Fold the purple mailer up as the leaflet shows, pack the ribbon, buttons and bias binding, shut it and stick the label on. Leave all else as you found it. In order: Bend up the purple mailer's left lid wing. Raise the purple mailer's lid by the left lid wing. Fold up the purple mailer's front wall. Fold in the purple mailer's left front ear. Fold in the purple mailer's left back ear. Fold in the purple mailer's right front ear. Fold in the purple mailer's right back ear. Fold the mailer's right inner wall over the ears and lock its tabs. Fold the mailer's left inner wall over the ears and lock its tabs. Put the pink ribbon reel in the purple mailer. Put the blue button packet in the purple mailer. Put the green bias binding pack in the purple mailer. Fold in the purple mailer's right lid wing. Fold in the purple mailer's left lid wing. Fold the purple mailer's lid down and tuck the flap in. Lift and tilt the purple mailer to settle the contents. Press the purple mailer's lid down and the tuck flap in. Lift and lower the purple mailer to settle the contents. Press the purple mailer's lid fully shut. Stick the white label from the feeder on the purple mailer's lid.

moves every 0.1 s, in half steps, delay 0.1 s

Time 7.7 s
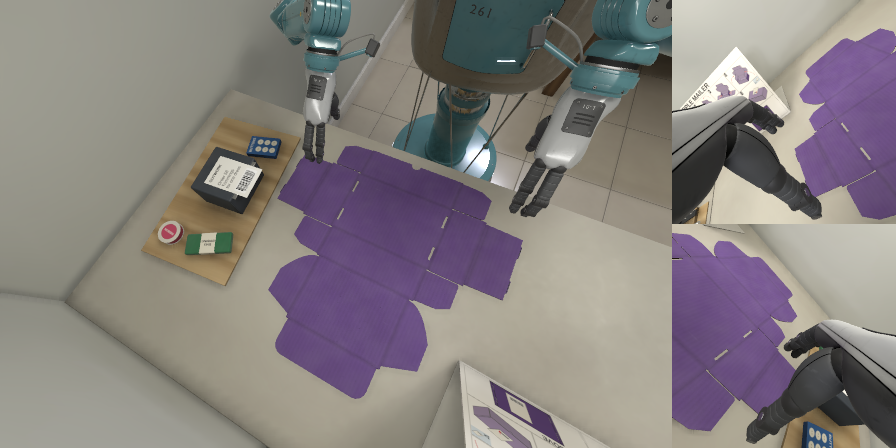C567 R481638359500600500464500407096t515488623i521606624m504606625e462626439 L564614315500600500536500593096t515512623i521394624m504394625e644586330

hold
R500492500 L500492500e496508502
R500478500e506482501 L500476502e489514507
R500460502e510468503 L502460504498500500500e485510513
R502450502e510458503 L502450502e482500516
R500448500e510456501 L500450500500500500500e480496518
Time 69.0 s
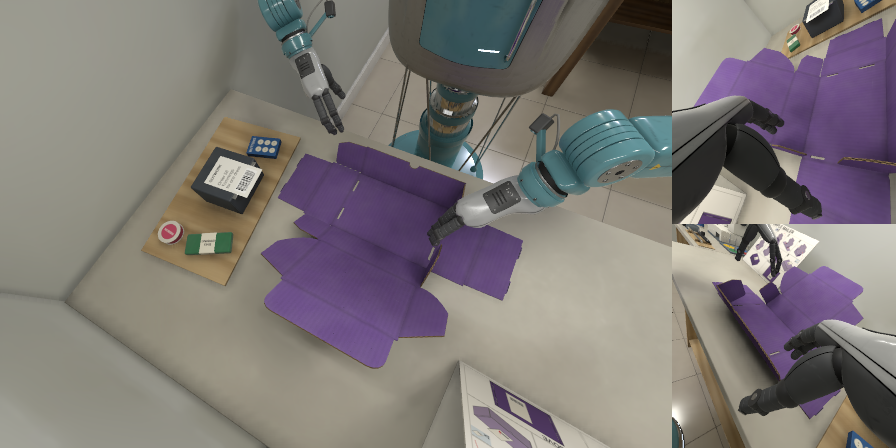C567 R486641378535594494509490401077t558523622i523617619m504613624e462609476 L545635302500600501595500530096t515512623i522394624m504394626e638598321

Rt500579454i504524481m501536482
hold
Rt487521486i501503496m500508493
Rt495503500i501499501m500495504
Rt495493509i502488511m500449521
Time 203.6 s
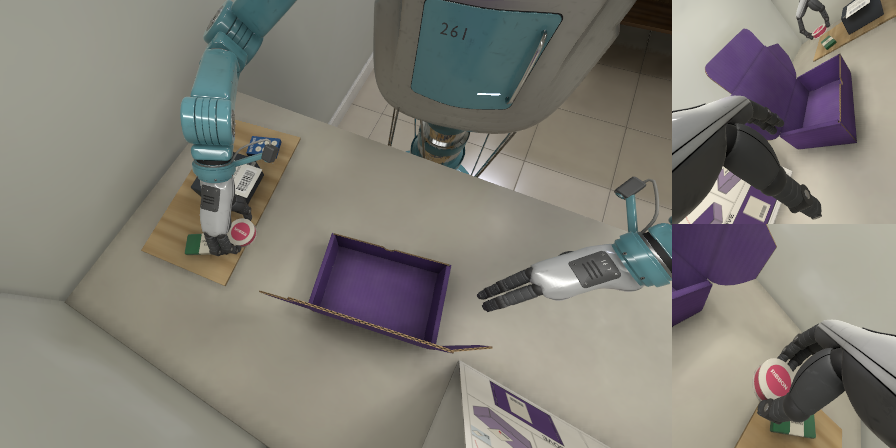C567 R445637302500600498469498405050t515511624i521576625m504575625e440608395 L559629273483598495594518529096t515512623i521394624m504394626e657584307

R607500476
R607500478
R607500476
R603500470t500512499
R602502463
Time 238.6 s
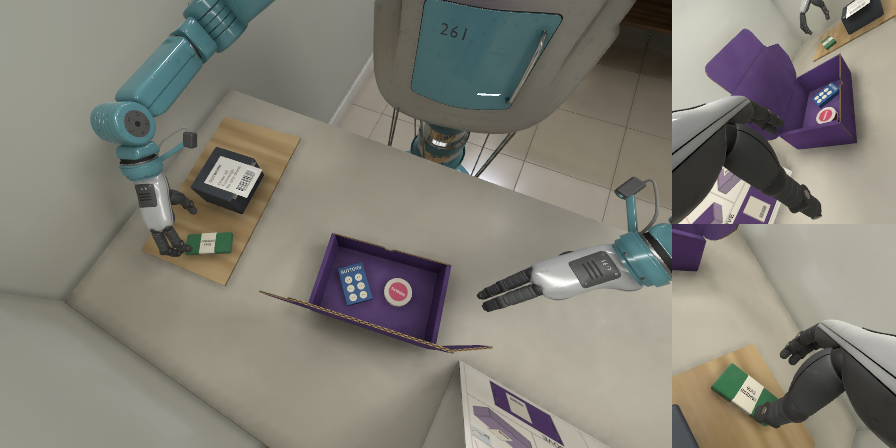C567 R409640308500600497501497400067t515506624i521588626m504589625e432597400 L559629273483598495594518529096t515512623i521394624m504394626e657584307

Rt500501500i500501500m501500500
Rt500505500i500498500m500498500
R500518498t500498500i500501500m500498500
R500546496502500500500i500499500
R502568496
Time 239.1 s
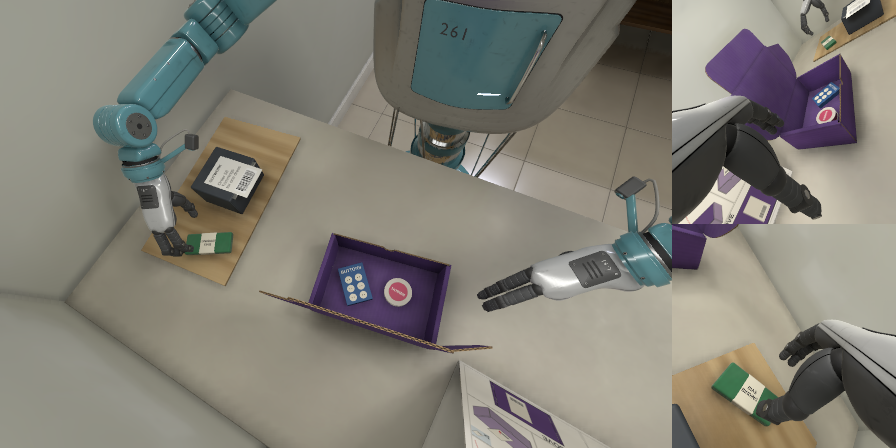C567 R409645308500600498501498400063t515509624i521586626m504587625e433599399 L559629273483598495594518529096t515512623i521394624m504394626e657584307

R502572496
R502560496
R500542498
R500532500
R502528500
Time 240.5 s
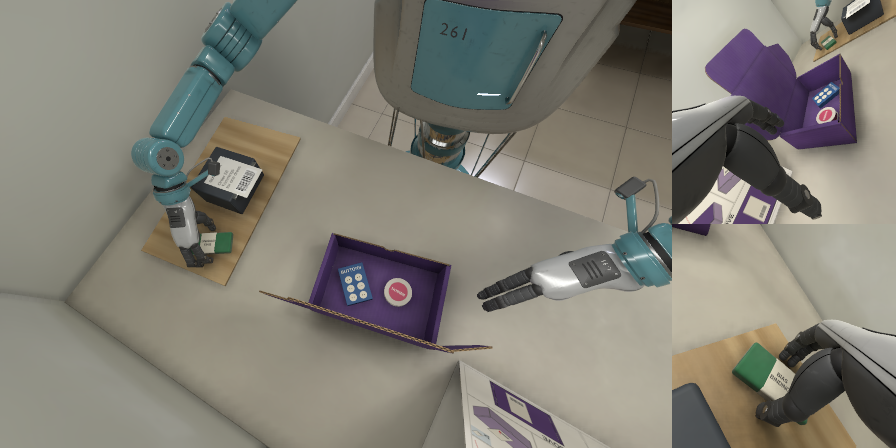C567 R410662307500600498501498400064t515507624i521586626m504587625e437605396 L559629273483598495594518529096t515512623i521394624m504394626e657584307

Rt500505500i500496500m500495500
Rt500505500i500495500m500495500
Rt500505500i500495500m500495500
Ri500495500m500495500
Rt500505500i500495500m500495500
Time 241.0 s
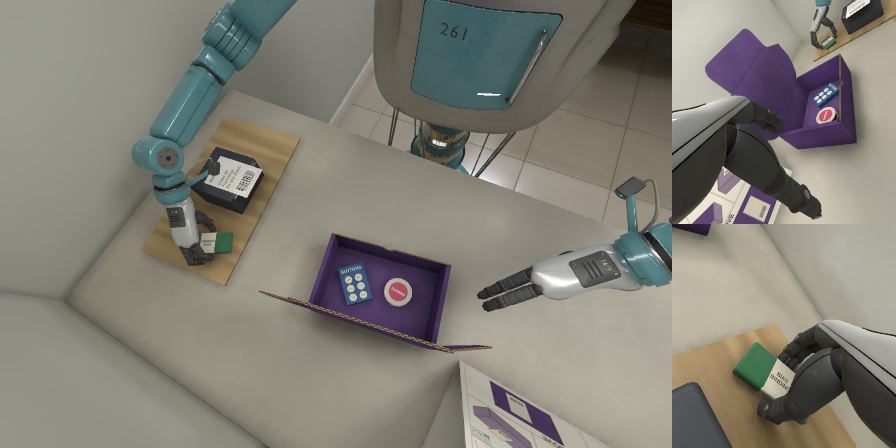C567 R410662307500600499501499400053t515511624i521579626m504579625e437605396 L559629273483598495594518529096t515512623i521394624m504394626e657584307

Rt500505500i500495500m500495500
Rt500505500i500494500m500495500
Rt500501500i500497500m500499500
Rt500505500
Rt501509499i500496499m500499499
Rt501513499i500494499m500497499
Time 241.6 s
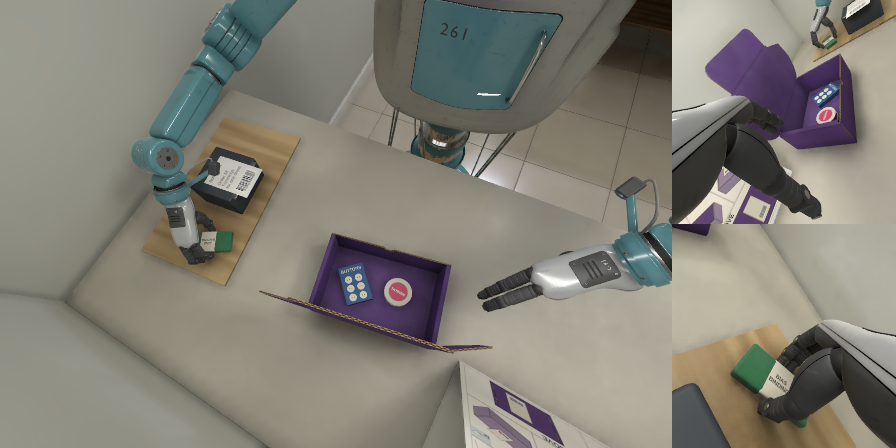C567 R410662307500600499501499400045t515513624i521573626m504574625e437605396 L559629273483598495594518529096t515512623i521394624m504394626e657584307

hold
Rt501513499i500493499m500495500
Rm500495499
Ri500492499
Rm500496499
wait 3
R500472500
R500440500
R498410500e476462518
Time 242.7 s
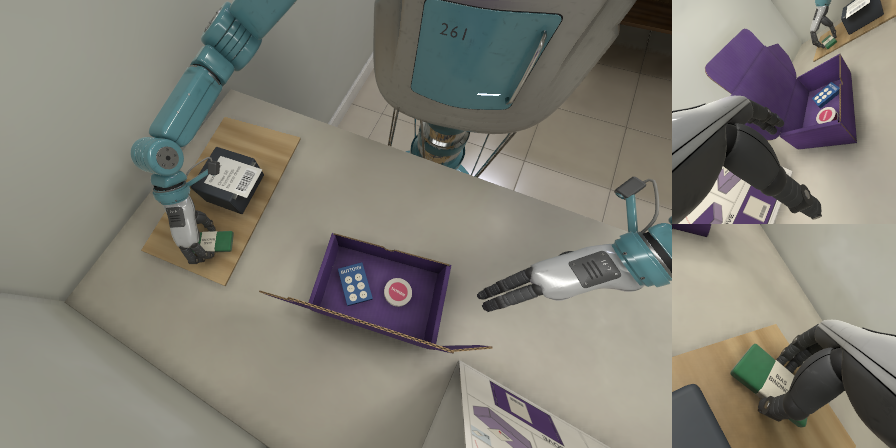C567 R410658307500600498501498400045t515513625i521573626m504573625e436603397 L559629273483598495594518529096t515512623i521394624m504394626e657584307

R504400500
R535416495
R569446488
R594474485
R604490482
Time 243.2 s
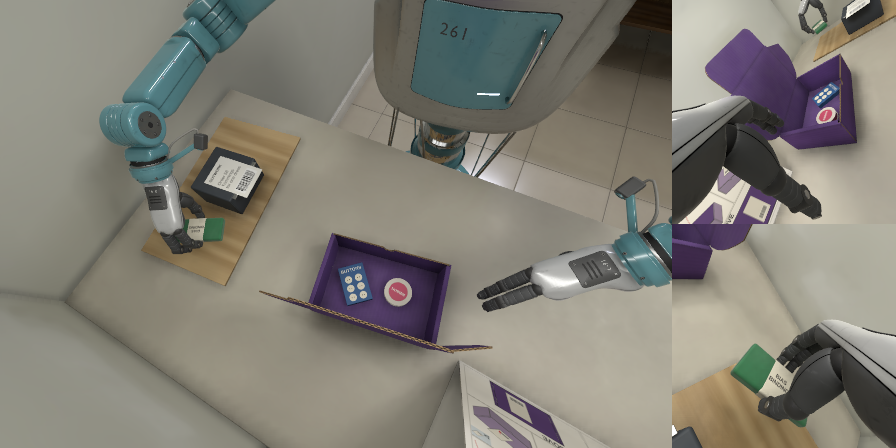C567 R420638306500600498501498400045t515513625i521573626m504573625e432597400 L559629273483598495594518529096t515512623i521394624m504394626e657584307

R608498480
R610500480
R610500480
R610498480
R609498478
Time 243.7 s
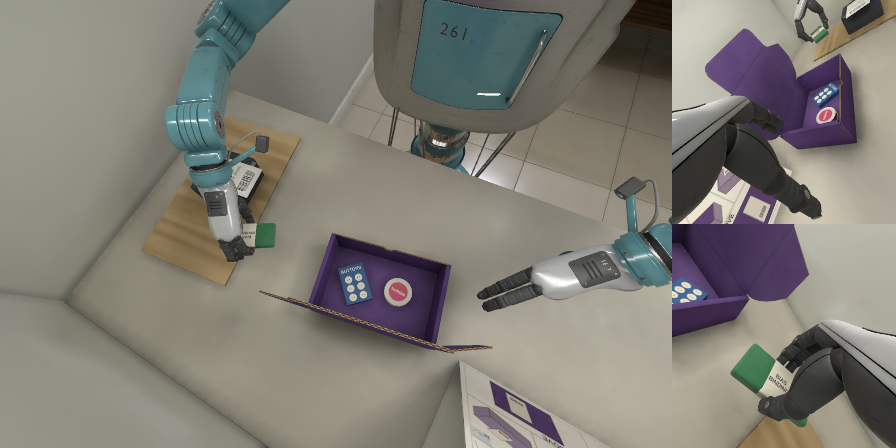C567 R449637300500600498501498400045t515513625i521573626m504573625e437604394 L559629273483598495594518529096t515512623i521394624m504394626e657584307

R609500478
R607500474
R606500468
R602504457
R599504449
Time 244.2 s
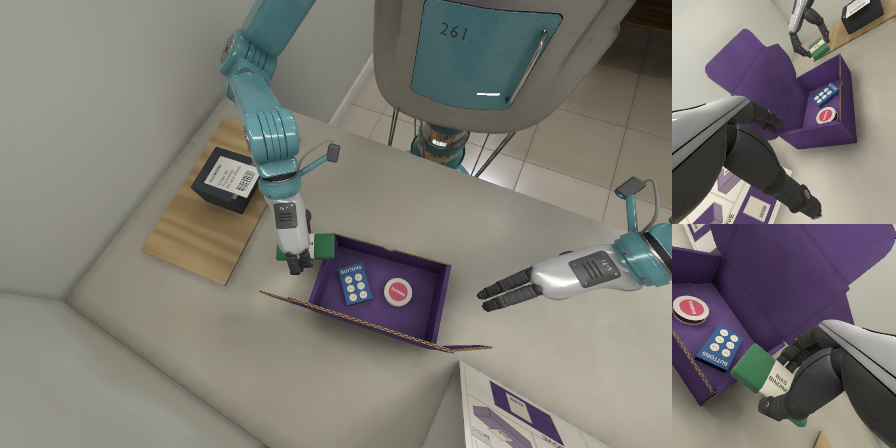C567 R478637293500600498501498400045t515513625i521573626m504573625e449612379 L559629273483598495594518529096t515512623i521394624m504394626e657584307

R597504447
R589508450
R555524467
R519542486
R500554498
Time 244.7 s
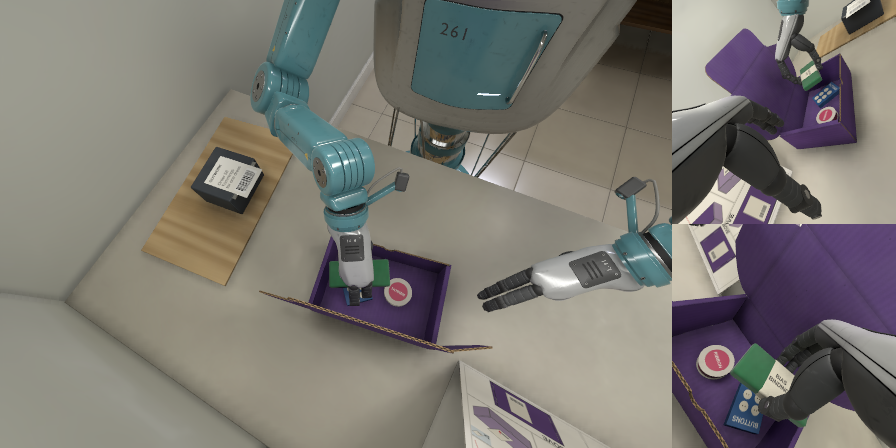C567 R498641281500600499501499400045t515513625i521573626m504573625e462615367 L559629273483598495594518529096t515512623i521394624m504394626e657584307

R498554500
R498552500
R500550500e501510512
R500538502
R498524502
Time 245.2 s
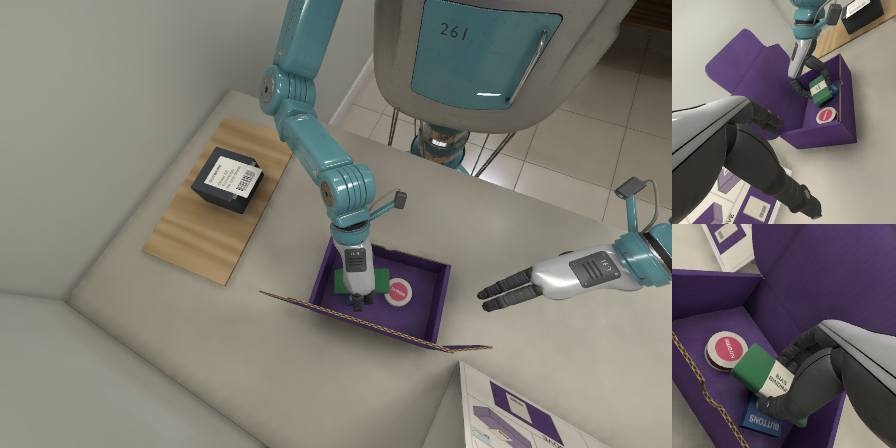C567 R498655281500600499501499400045t515513625i521573626m504573625e463619370 L559629273483598495594518529096t515512623i521394624m504394626e657584307

R500516500
R500516500
R500510500
hold
hold
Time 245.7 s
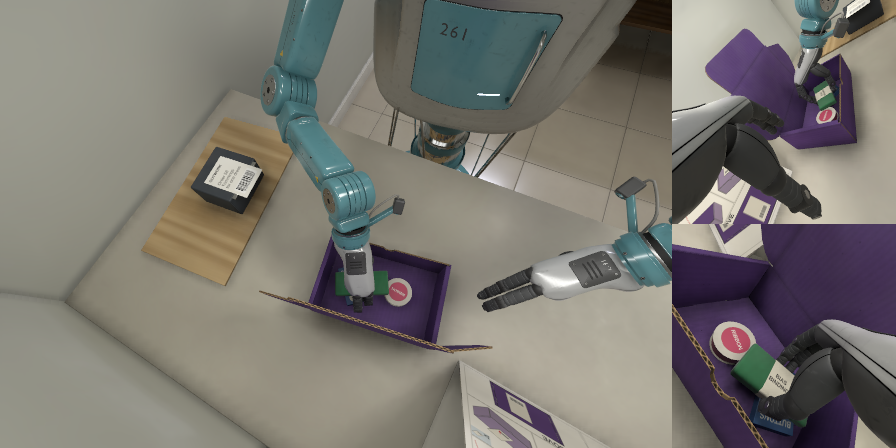C567 R498659281500600498501498400045t515513625i521573626m504573625e464619371 L559629273483598495594518529096t515512623i521394624m504394626e657584307

hold
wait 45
Rt500512498i499493498m501497499 L498500502500498498500t500498501i500502501
R500498500t500506500i499497500m500498500 L481504510502486496500t500489501i500511501m500506499
R500494500t500499500i501500500m499500500 L462506521504474496500t500484501i500516501m500511499
R500486500i501501500m500501500 L454508524504468496500t500488501m500511500
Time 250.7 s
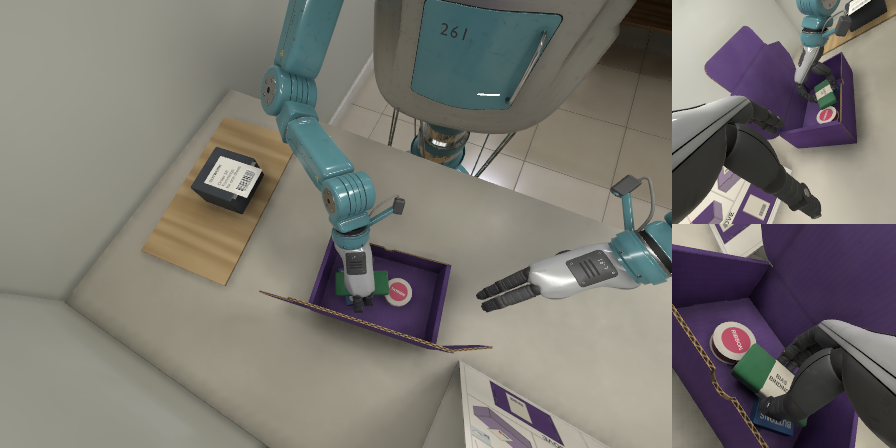C567 R498659281500600498501498400046t515513624i521573626m504574626e464619371 L557630275485599495592516536094t515508624i521401626m504397625e654586306

R500476500t500498500i500501500m500502500 L454506524504466496500t500492501i500510500m500513501
R500454500t500498500i500502500m500503500 L454506524504466496500t500497499i500512500m500513500e446528481
R500432502t500497500i500504500m500503500 L454506524505466494500t500499498i500513500m500512500e438528480
R500420504t500493500i500512500m500510500 L454506524505466494500t500494499i500512500m500512500e429530481
R497424508500498502500t500488500i500516500m500515500 L454508524504466496500t500490500i500512500m500512500e425530485
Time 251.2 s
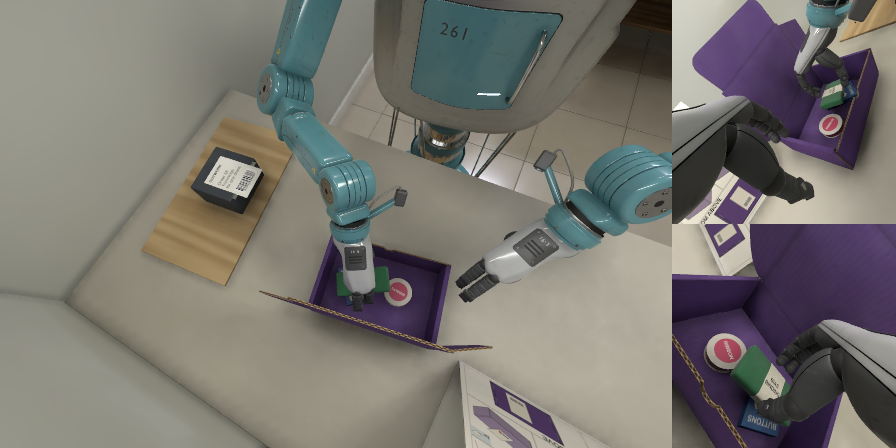C567 R498647281500600498501498400053t515509625i522577626m504577626e462616368 L544631281491599496577510563062t515496625i521421625m504416625e639594301

R480448518493488507500t500485500i500518500m500518500 L454506524502466496500t500490500i500505500m500512500
R459474528485478513500t500483498i500518499m500519499 L454506524503466494500t500490500i500505500m500505500
R448488535480472516500m500516499 L454506524505466494500t500490500m500505500
R448488535480472516500i500509498 L454506524505466494500t500490500m500503500
R448490535480472516500 L454508524504466496500t501494499i500506499m500505499
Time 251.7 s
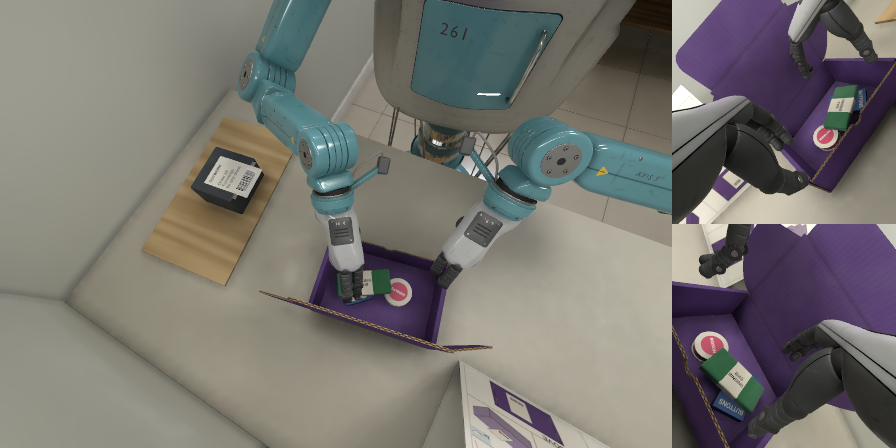C567 R489636287491599486518488402096t515489623i522603625m504603625e450612378 L532633288496600497553504584037t515481625i521430625m504429625e616601299

R448490535480472516500 L456514522504468496500t500498500i500501500m500502500
R446490535480472516500 L462534519502474496500t500496499i500502500m500501500
R446490535480472516500 L472552515502480496500t501487497i500506498m500503499
R448490535480472516500 L485538509502488498500t500498500i500500499m501500500e477512512
R448490535480472516500 L496514504i500497500m500499500
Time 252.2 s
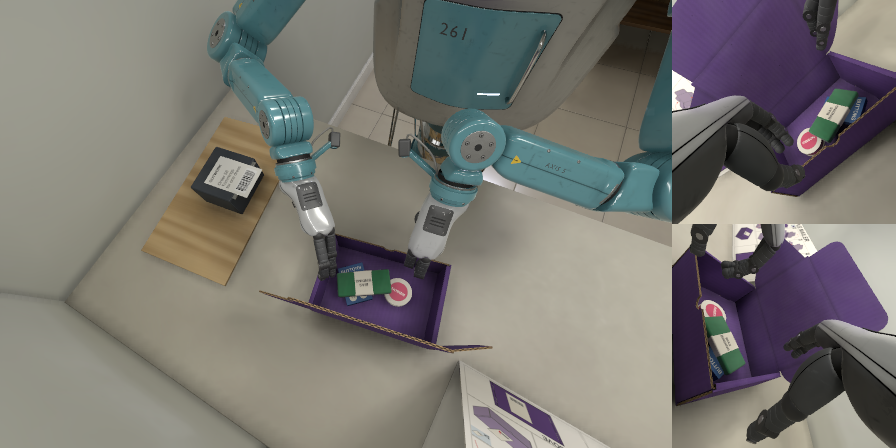C567 R475633296483592464546475414096t515488623i522606624m504606625e436603398 L523641293500600500531500595021t516471623i521436624m504433625e601607304

R446490535480470516500
R447492533480470516500 Li500497501
R447492533480472516500
R449492533483472514500 Lt500501500
R458492524485478513500
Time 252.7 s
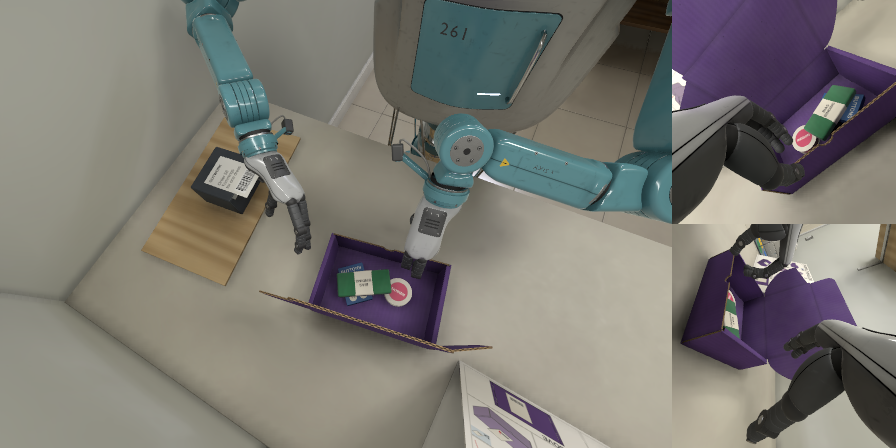C567 R461631305482581444571471435096t515488623i522606624m504606625e427584414 L522642293500600500531500595028t515474624i521431625m504431625e601606304

R465494513487484511500
R471498507491486509500
R472498501491486509500
R467500485487480511500
R461500462481474514500
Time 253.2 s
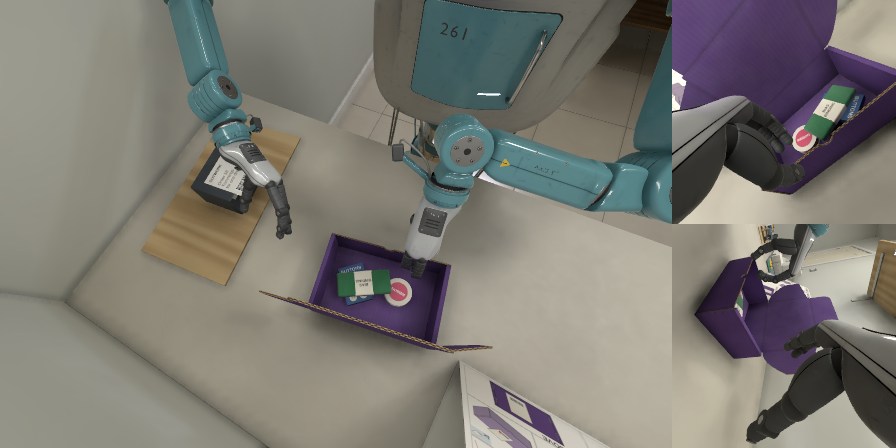C567 R452629307484572433582472450096t515488623i522606624m504606625e427581417 L522642293500600500531500595029t515475624i521431625m504431625e601606304

R460504434478470516500
R462508410478472516500
R465510398480472516500
R467510398482474518500
R470510409484478517500e535520381
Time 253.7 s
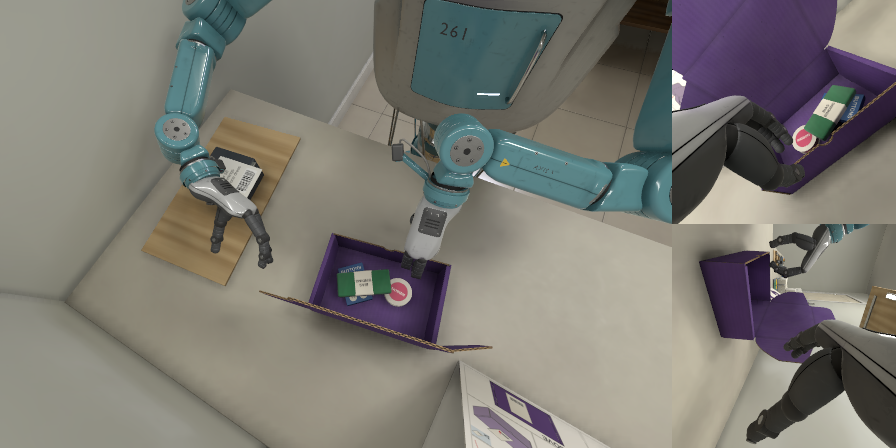C567 R442630286495557418595478479096t515488623i522606624m504606625e435600394 L522642293500600500531500595029t515475624i521431625m504431625e601606304

R471510421487480513500e539498385
R476508437489484511500e536486395
R487504465493492507500e524486440
hold
hold
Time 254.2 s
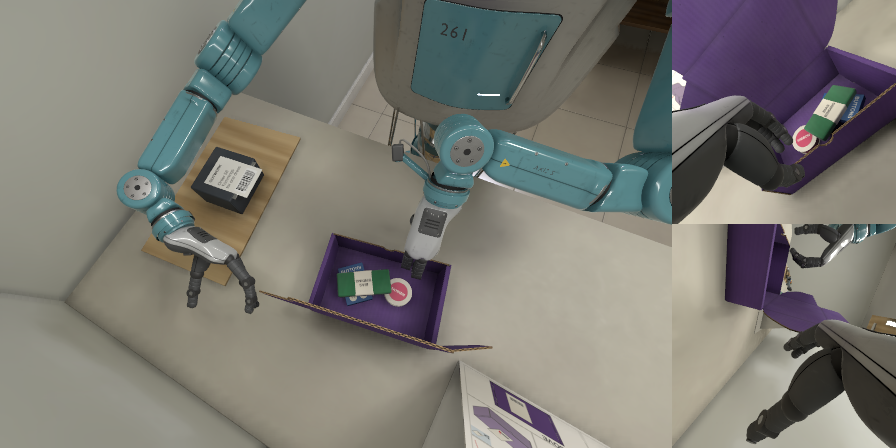C567 R437631269503548412599486496096t515488623i522606624m504606625e442598373 L522642293500600500531500595029t515475624i521431625m504431625e601606304

hold
hold
hold
hold
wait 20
L500520500t500499500i500501500m500501500
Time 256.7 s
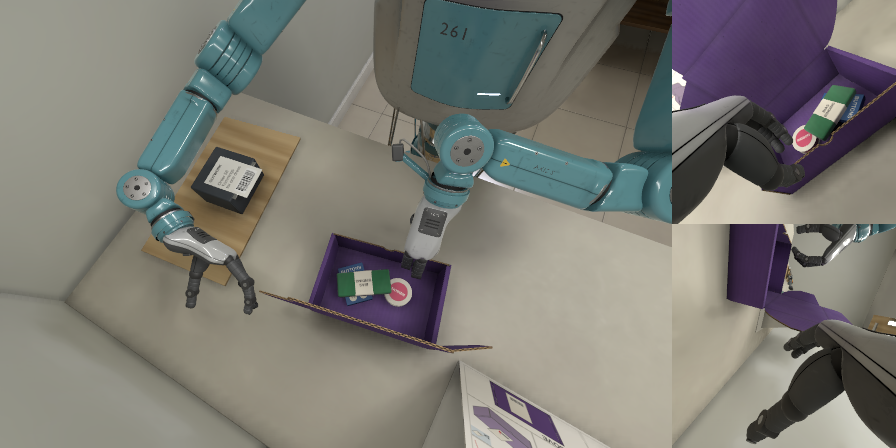C567 R437631269502548412599486495096t515488623i522606624m504606625e442598373 L522642293500600500531500595029t515475624i521431625m504431625e601606304

L500540498t500495500i500504500m500505500
L500550498
L500546500i500504500m500505500
L500528500t500496500i500504500m500505500
L500510500t500496500i500504500m500505500
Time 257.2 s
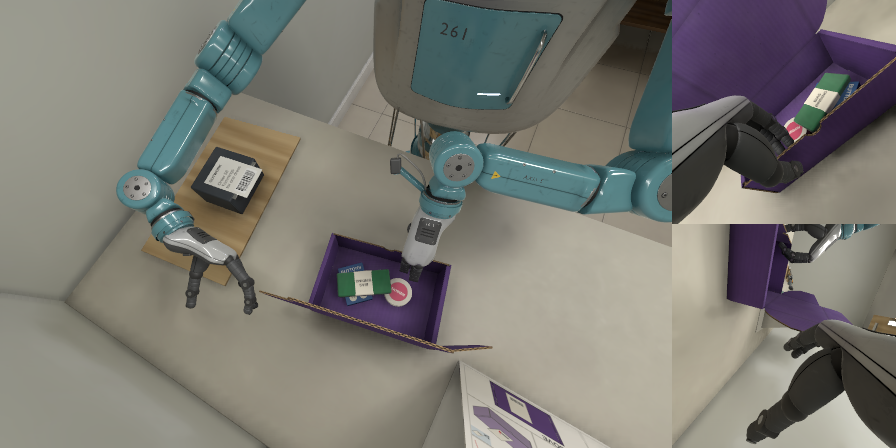C567 R437631269502548412599486495096t515488623i522606624m504606625e442598373 L522652293500600500531500595018t515470624i521436625m504437625e603610306

Li500504500m500505500
Lt500496500i500504500m500505500
Lt500496500i500504500m500505500
Lt500496500i500505500m500505500
Lt500496500i500505500m500505500
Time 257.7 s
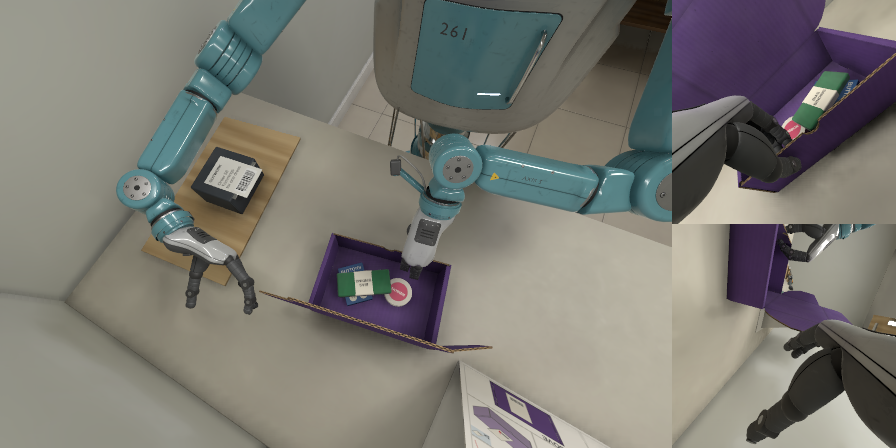C567 R437631269502548412599486495096t515488623i522606624m504606625e442598373 L522652293500600500531500595006t515464624i521442625m504445625e603610306

Lt500496500i500505500m500505500
R512500499 L500504500t500496500i500505500m500501500
R524500498 L500510500t500499500i500502500m500501500
R528502499 L500514502t501492497i500504498m500503498
R528500503 L500514500t501485494i499508496m501506497
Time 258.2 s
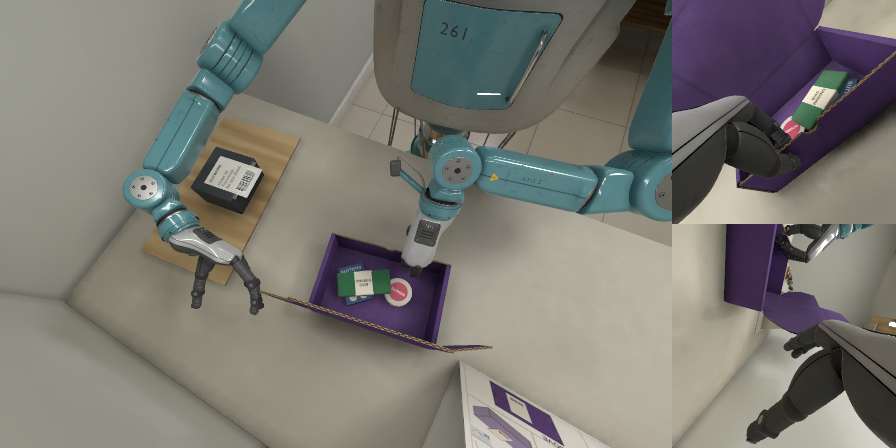C567 R441631269502548412599486495096t515488623i522606624m504606625e442600375 L522654293500600500531500595000t515462625i521447625m504447626e603611307

R522500522500502500500 Lt502481492i499511495m501508496
R520500542500504502500m501502500
R526500549500506502500
R534498545502506504500e475496568 L500506502
R543498538502506504500m501504499e478490558 L500506502
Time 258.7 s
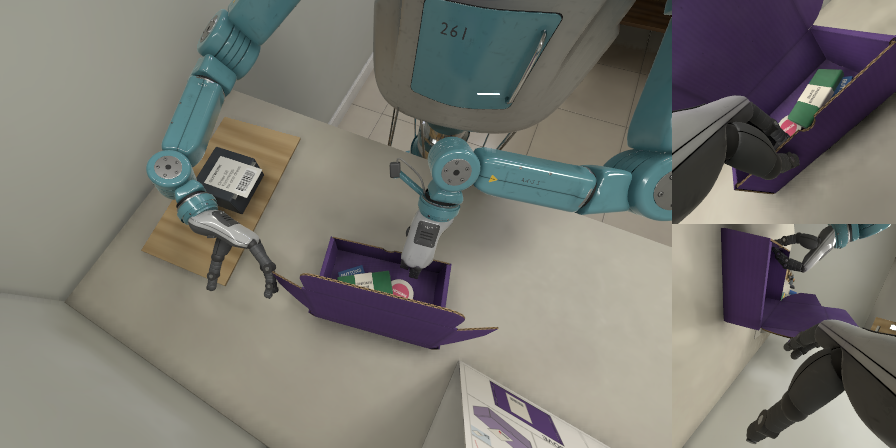C567 R447631279497549413599488490096t515488623i522606624m504604626e437602390 L522654293500600500531500595000t515460624i521448625m504448625e603611307

R549498533502506504500e483488549
R552498527502506504500m500504499e486488537
R554496519502506504500m500504499e488484525
R555496509500506504500e489484509
R554496499500504504500
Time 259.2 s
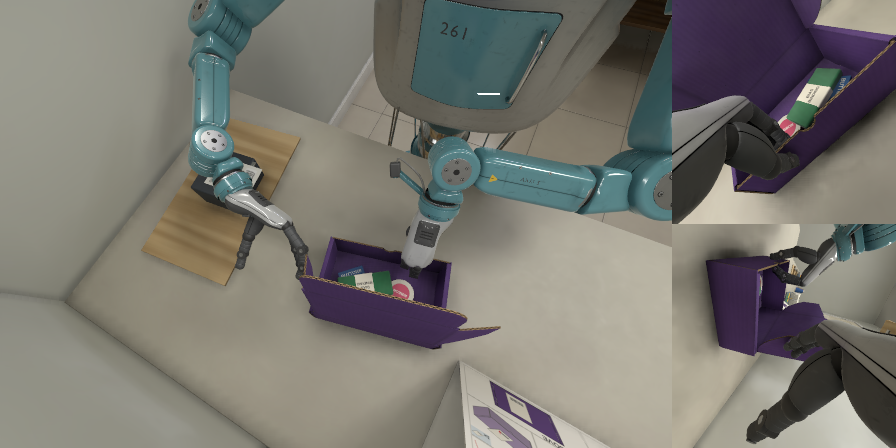C567 R461630285489549414598492483096t515488623i522606624m504606625e433598399 L522654293500600500531500595000t515461624i521448625m504448625e603611307

R548498480500502502500
R541500466
R532504455502502500500
R525506450
R515508445
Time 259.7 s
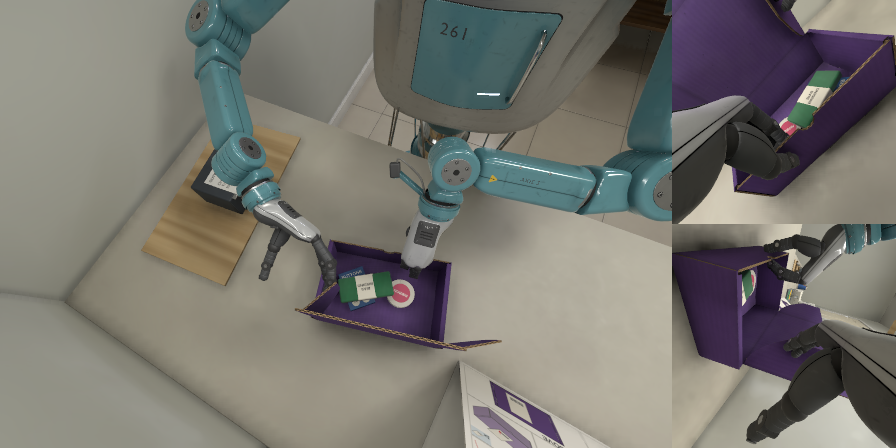C567 R471631276487550414598493481096t515488623i522606624m504607625e435599389 L522654293500600500530500595000t516460624i521447625m504449625e603611307

R507510448
R503506466
Rm500501500
Li499513494m500504498
R498500500
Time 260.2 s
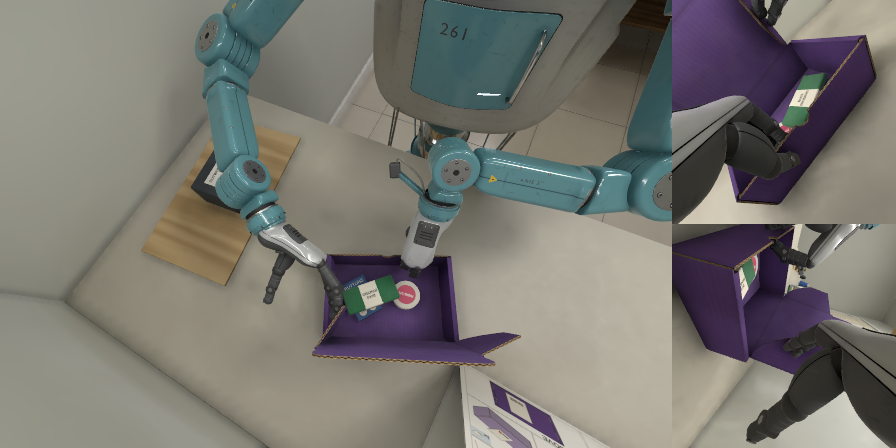C567 R472632269488550414598493482096t515488623i522606624m504607625e439601382 L522654292500600500530500595000t517460624i521446625m504450624e603611307

Rm500501500
hold
Rm500500501
hold
hold
Rm499500500
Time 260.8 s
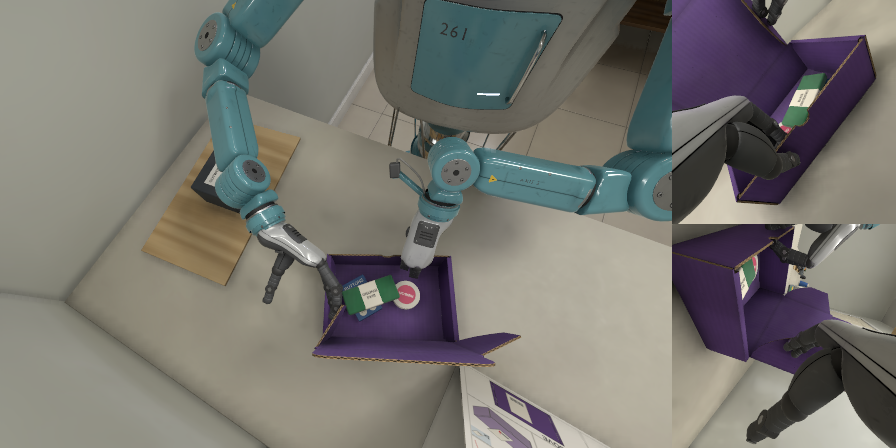C567 R472632269487550414598493481096t515488623i522606624m504607626e439601382 L522654292500600500530500595000t517460624i520446625m504450624e603611307

hold
Lt499483493
Rm500501499
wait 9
Rm500502499
hold
hold
hold
Rm500502500
hold
hold
hold
hold
Lt498483493
Rm499502500
hold
hold
hold
